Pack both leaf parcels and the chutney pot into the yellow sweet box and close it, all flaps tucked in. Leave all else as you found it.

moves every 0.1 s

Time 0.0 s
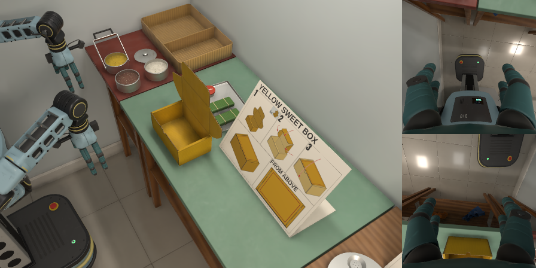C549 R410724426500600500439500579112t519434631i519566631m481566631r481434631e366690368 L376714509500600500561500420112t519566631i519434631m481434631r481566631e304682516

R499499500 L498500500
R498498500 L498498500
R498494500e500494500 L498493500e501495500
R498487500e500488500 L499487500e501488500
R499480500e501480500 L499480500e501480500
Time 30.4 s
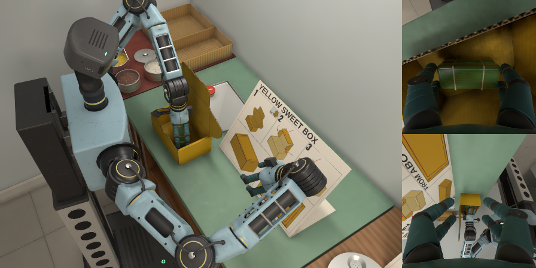C549 R537709396462576552419500441050t519467631i519533631m481533631r481467631e496698334 L479751475500600500482500598112t519564632i519435632m481436632r481564632e447649527

L498466501
L498458500t500501500i500499500m500499500r500501500
L498457500t500502499
L499465500m500498499r500502499
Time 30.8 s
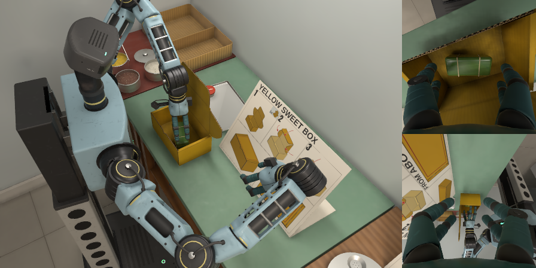C549 R537709396462576552419500441050t519467631i519533631m481533631r481467631e496698334 L478739475501600500482500598112t519564632i519435632m481436632r481564632e440647530

L499479501500500501500t500502499i500499499
L499490501
hold
hold
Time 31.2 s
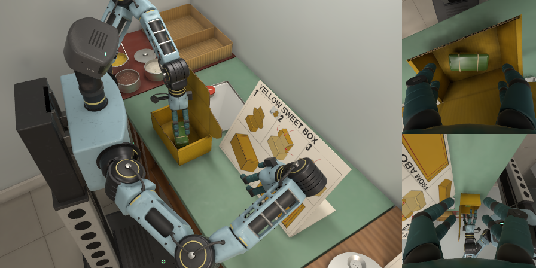C549 R537709396462576552419500441050t519467631i519533631m481533631r481467631e496698335 L478734475500600500482500598112t519566631i519435631m481435631r481566631e438646531

hold
L489490507500502500500t500494500i500506500m500506500r500495500
L479480516500504500500t500488500i500513500m500512500r500488500
L466468527500508500500t500488500m500512500
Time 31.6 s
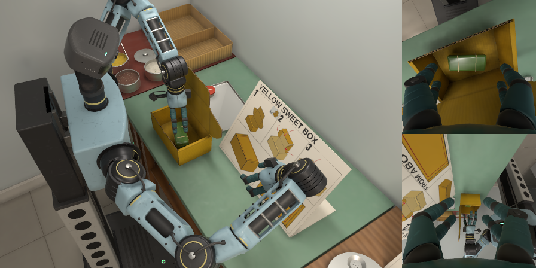C549 R537709396462576552419500441050t519467631i519533631m481533631r481467631e496698334 L476731477500600500483500599104t519560631i519440631m481439631r481561632e435646534

L458459536500510500500t500488500i500512500m500511500r500489500
L455454544500513500500t500488500i500512500m500511500r500490500e435529547
L456453550500514501500t500495500i500505500m500510500r500489500e439547549
L462455557501516501500t500495500i500505500m500504500r500497500e445557545
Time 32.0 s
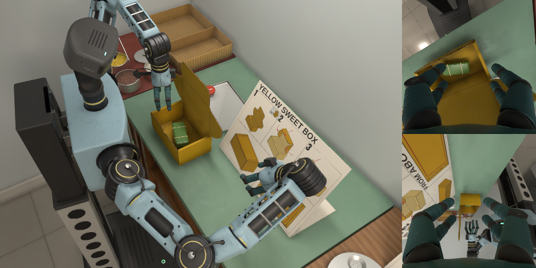C549 R537709396462576552419500441050t519467631i519533631m481533631r481467631e496698335 L465719487501600499494501600079t519547631i519452631m481451631r481550632e414654549

L469459564501517501500t500497500i500504500m500504500r500497500e451558534
L479464571502519501500t500499500i500502500m500501500r500500499e458552523
L488470574502520502500t500496500i500507500m500508500r500492500
L501479576502521502500t500499500i500502500m500502500r500497500
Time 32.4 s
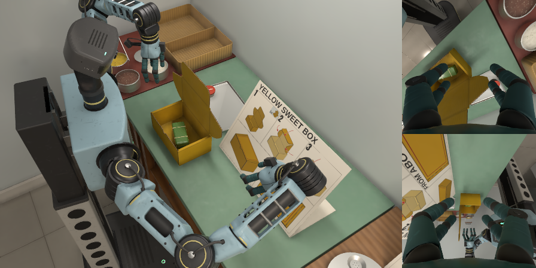C549 R537709396462576552419500441050t519467631i519533631m481533631r481467631e496699335 L456706508502600498513501599072t519544631i519455631m481455631r481546631e399672558

L514489576502522501500t500495500i500507500m500506500r500494500
L527501573502523501500t500501500i500499500m500498500r500501500
L538512568502523501500t500501500
L547523558502522500500e518495501
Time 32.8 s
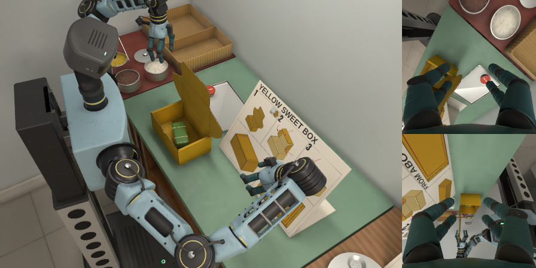C549 R537709396462576552419500441050t519467631i519533631m481533631r481467631e496699335 L463703534500600498540502591067t519542631i519459631m481458632r481542631e398679560

L553533548502522500500e526490500
L556542535503522499500e533489499
L558549523503521499500e540489497
L557555509502520498500e544492496
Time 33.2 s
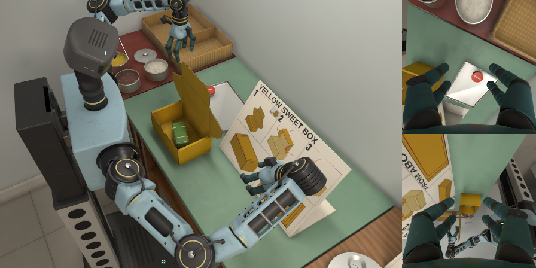C549 R537709396462576552419500441050t519467631i519533631m481533631r481467631e496698334 L481715547498600498561502579069t519543631i519457631m481457632r481543631e408675560

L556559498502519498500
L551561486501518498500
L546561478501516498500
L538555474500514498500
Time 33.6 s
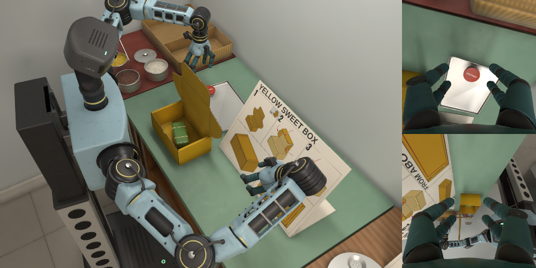C549 R537709396462577552419500441050t519467631i519533631m481533631r481467631e496698334 L496732545498600499574502567069t519543631i519457631m481457632r481543631e424674558

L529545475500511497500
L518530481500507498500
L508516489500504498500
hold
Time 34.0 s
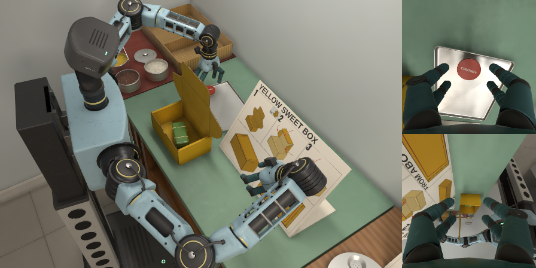C549 R537709396462576552419500441050t519467631i519533631m481533631r481467631e496698334 L506745538499600500581501558069t519543631i519457631m481457632r481543631e432677555

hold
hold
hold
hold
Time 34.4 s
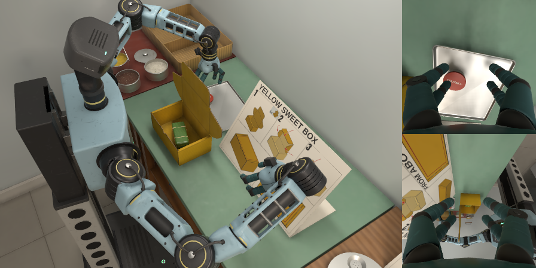C549 R537709396462576552419500441050t519467631i519533631m481533631r481467631e496698334 L506746537500600500582501557069t519543631i519457631m481457632r481543631e433677556

hold
L499499499500499500500
L498496496500491500500
L497493490500481500500e501492497
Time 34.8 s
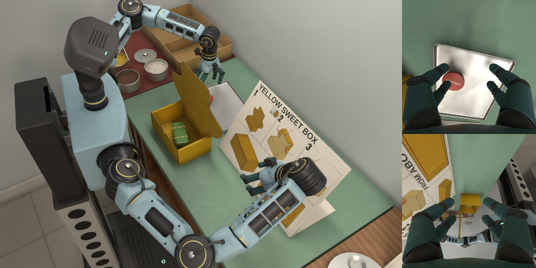C549 R537709396462576552419500441050t519467631i519533631m481533631r481467631e496698334 L506746537500600499579501561069t519543631i519457631m481457632r481543631e433677555

L495493482500469500500
L494495476501462500500
L494501474500461500500
L495506475500466500500
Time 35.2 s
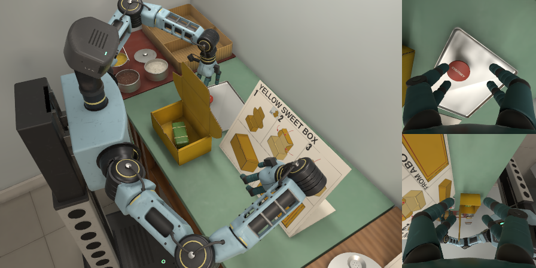C549 R537709396462576552419500441050t519467631i519533631m481533631r481467631e496698334 L505745530500600500549500587069t519543631i519457631m481457632r481543631e433674554

L496506482500477500500
hold
hold
hold
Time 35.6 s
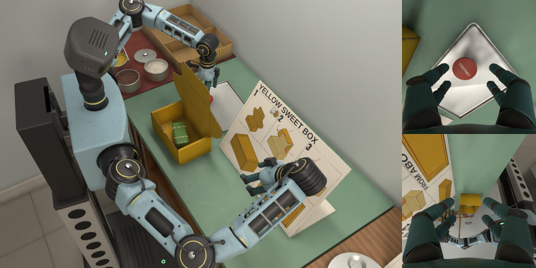C549 R537709396462576552419500441050t519467631i519533631m481533631r481467631e496698334 L504746526500600500536500593069t519543631i519457631m481457632r481543631e434673554

L499500500
hold
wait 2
L498507497
L497514494
